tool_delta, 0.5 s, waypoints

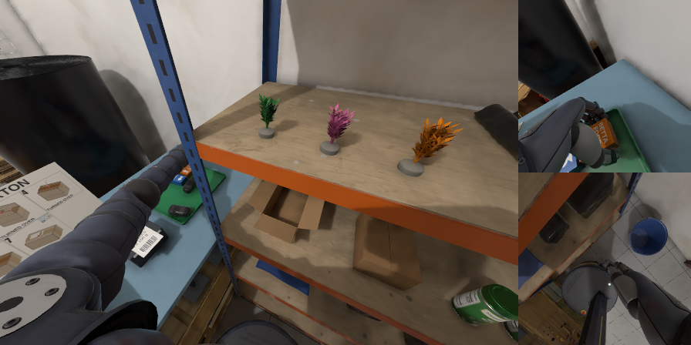R 376 591 -156, -83 47 29, 46 88 -8, 30, tips 56 104 74, 27 144 97, 4 153 102, -18 145 97, -40 122 85. L -356 595 678, 7 99 16, 91 0 -41, 54, tips 15 -11 125, 21 -81 126, 4 -80 126, -12 -82 122, -27 -84 109. Base. Head 17 43. Camera 1401, 0 68 73, 100 0 0

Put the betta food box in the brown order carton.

R500500500500500500499t500500501m500500500l500500500 L499499502499500500493t500498500i500508500m500504500r500510500l500509500 B500500500 E500500
